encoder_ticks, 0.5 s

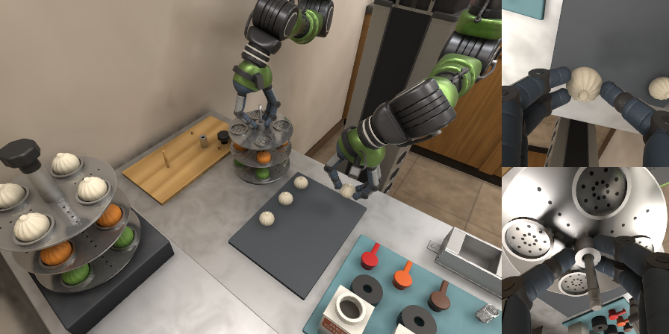R joints -26 3 110 -18 -81 -137, 490 -36 153, -4 16 -99, -96 27 8, 15, tips 0 -17 144, 12 15 146, -12 15 146. L joints 10 -6 108 39 -91 107, 443 213 86, 0 0 -100, 37 -93 0, 26, tips 0 22 145, 12 -21 146, -12 -21 146. Torso joints 762. Base. Camera 876 417 575, -44 -57 -70, -77 64 -3
1754,2080,3301,1842,1124,484,15,0,-17,144,12,15,146,-12,15,146,2159,1978,3278,2492,1007,3262,26,0,22,145,12,-21,146,-12,-21,146,762,0,0,2048

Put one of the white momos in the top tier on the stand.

1776,2081,3343,1856,1089,452,37,0,-28,145,12,27,146,-12,26,146,1970,2000,3383,2449,1000,3462,11,0,15,143,12,-14,144,-12,-16,145,762,0,0,2048
